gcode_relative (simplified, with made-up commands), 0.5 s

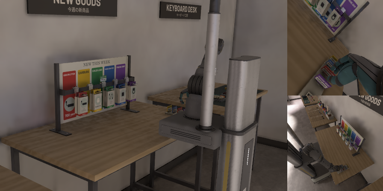R 331 -353 96, 5 1 -100, 100 0 5, 16, tips 13 25 105, 18 54 105, 4 53 105. Base. Camera -686 1516 622, 57 -79 -22, -81 -59 3

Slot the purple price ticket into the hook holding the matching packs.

G91 G1 X-2.6 Y-2.1 Z-11.7 A-0.2 B-0.2 C-0.5 S16.1
